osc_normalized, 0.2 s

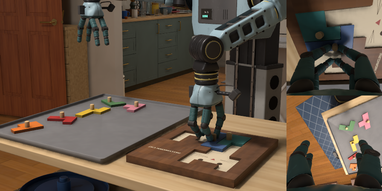R 519 -214 1029, 1 -1 -100, 0 100 -1, 112, tips 19 -66 131, 19 66 131, -19 66 131, -19 -66 131. L 530 381 836, -3 2 -100, 97 26 -2, 14, tips 19 16 131, 19 -15 131, -19 -8 128, -19 8 128. Base. Camera 1293 1147 1188, -57 -79 -23, -81 59 -1

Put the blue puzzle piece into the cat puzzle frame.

[0.000, 0.000, 0.000, 0.000, 0.000, 0.000, -1.00, 0.000, 0.000, 0.000, 0.000, 0.000, 0.000, 0.000, 0.000, 0.000, 0.000, 0.000, 0.000, 0.000, 0.002, 0.102, 0.000, 0.000, 0.000, 0.58, 0.000, 0.016, 0.000, 0.000, -0.014, 0.000, 0.000, -0.037, 0.012, 0.000, 0.040, 0.013, 0.000, 0.000, 0.000]
